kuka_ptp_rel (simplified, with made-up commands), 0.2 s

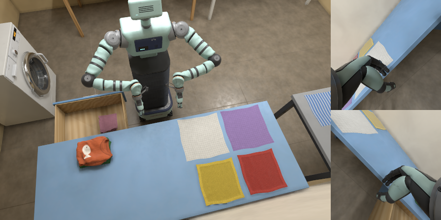R joints 69 55 -76 121 62 -93 116, 475 -128 868, 0 -1 -100, 100 0 0, 29, tips 13 19 104, 17 60 105, 3 60 105. L joints 62 53 -67 121 62 -98 112, 476 138 867, 0 0 -100, -100 0 0, 29, tips 12 -19 104, 18 -61 105, 4 -60 105. Torso joints 237. Base. Camera 1093 -97 2147, -42 9 -90, 21 98 0

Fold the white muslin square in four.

R: PTP_REL {A1 -0.15, A2 0.29, A3 0.05, A4 0.06, A5 -0.18, A6 0.39, A7 -0.23}
R: GRIP(28.9)
L: PTP_REL {A1 0.17, A2 -0.30, A3 -0.08, A4 -0.12, A5 0.15, A6 -0.35, A7 0.19}
L: GRIP(29.3)
SET_base({forward 3.1, left 11.7, turn_left 0.00})
